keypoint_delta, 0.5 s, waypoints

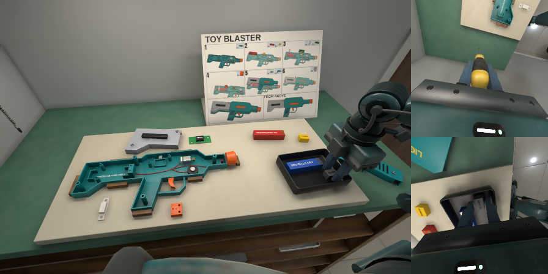R 326 409 310, 0 100 0, 18 0 -98, 27. L -443 158 353, 0 100 1, 12 1 -99, 29. Base. Head -19 43. Camera 459, 0 68 73, 100 0 0

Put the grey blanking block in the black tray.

R500471500500499500500499500 L500500500497499528504500472 B500500500
